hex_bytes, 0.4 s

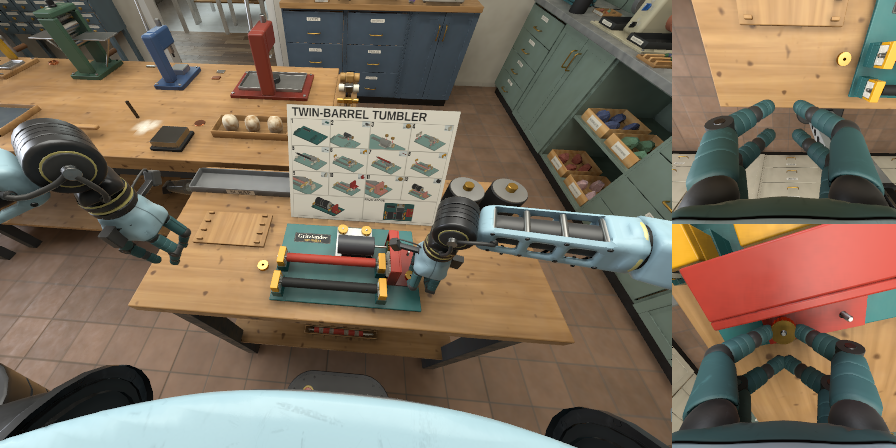R 199 546 235, 0 100 0, 31 0 95, 18, tips 18 -17 130, 19 17 130, -19 5 125, -19 -5 125. L -318 404 229, 0 100 0, 100 0 -7, 18, tips 18 17 131, 19 -17 131, -19 -17 131, -19 18 131. Base. Camera 580, 0 81 58, 100 0 0

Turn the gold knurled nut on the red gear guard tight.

8007D08007F480AA53F92800800800800800800800800800800800800800800800800800800D67800800800800800800800800800800800800800800800
